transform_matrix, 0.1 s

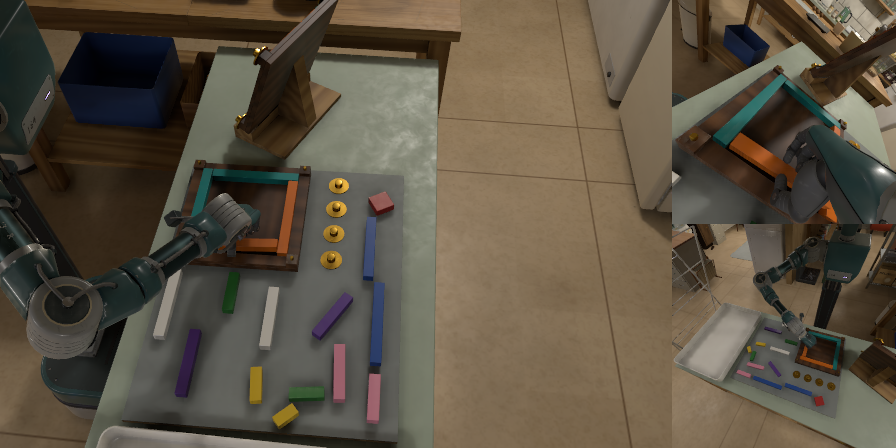R 445 -45 38, -2 -10 -99, -7 99 -10, 9, tips 18 30 107, 18 62 108, 6 45 63, -10 43 56, -22 41 51. Base. Camera 740 -774 1144, -6 59 -81, 99 10 -1
matrix: -0.998 -0.065 -0.022 0.445 -0.063 0.993 -0.099 -0.045 0.029 -0.097 -0.995 0.038; gripper: 0.009; thumb: 0.018 0.030 0.107; index: 0.018 0.062 0.108; middle: 0.006 0.045 0.063; ring: -0.010 0.043 0.056; little: -0.022 0.041 0.051
base: 0.000 0.000 0.000

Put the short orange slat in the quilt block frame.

matrix: -0.998 -0.063 -0.018 0.445 -0.061 0.993 -0.098 -0.052 0.024 -0.097 -0.995 0.035; gripper: 0.000; thumb: 0.018 0.039 0.103; index: 0.019 0.052 0.103; middle: 0.007 0.045 0.063; little: -0.021 0.041 0.051
